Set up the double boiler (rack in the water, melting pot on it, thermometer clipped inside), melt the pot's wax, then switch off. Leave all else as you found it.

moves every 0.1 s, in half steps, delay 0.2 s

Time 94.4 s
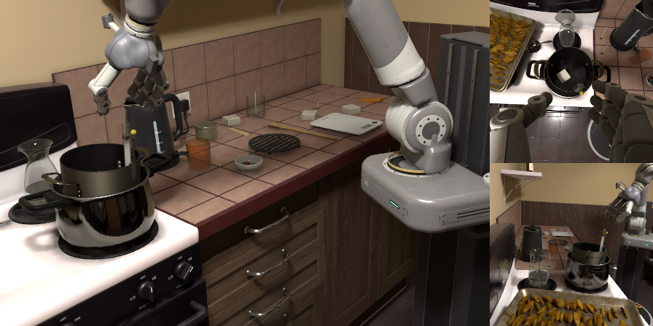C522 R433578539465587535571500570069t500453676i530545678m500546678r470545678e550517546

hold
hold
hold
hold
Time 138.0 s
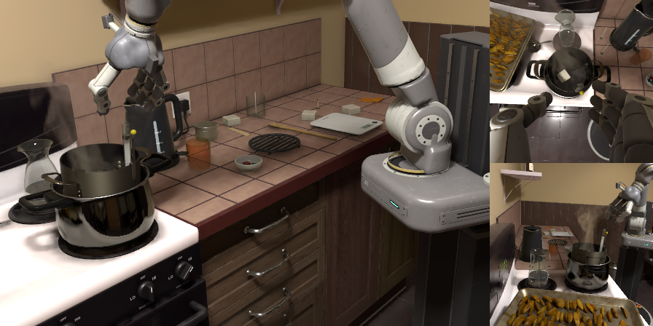C522 R433578539465587535571500570069t500453676i530545678m500546678r470545678e550517546

hold
hold
hold
hold
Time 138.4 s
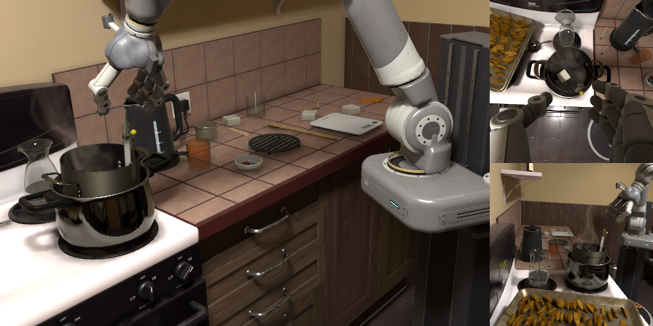C522 R433578539465587535571500570069t500453676i530545678m500546678r470545678e550517546

hold
hold
hold
hold
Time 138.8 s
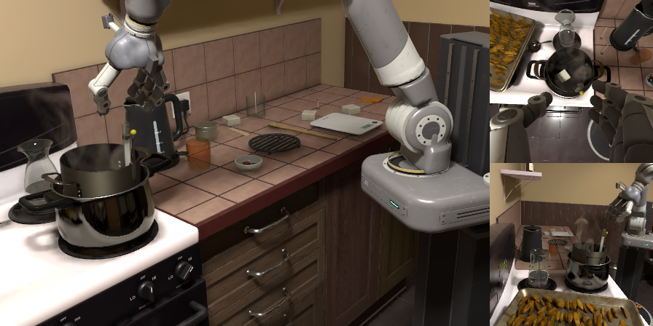C522 R433578539465587535571500570069t500453676i530545678m500546678r470545678e550517546

hold
hold
hold
hold
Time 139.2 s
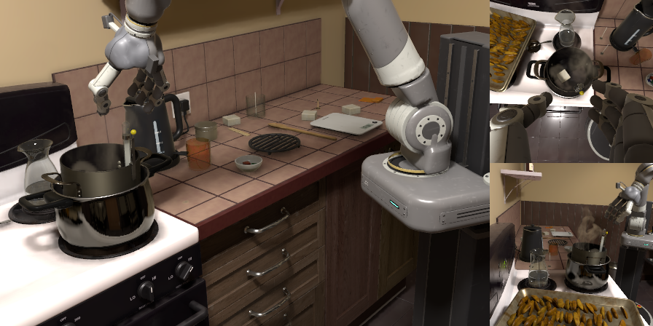C522 R433578539465587535571500570069t500453676i530545678m500546678r470545678e550517546

hold
hold
hold
hold
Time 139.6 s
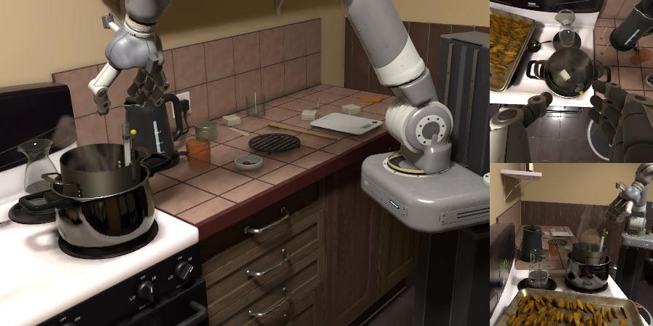C522 R433578539465587535571500570069t500453676i530545678m500546678r470545678e550517546

hold
hold
hold
hold
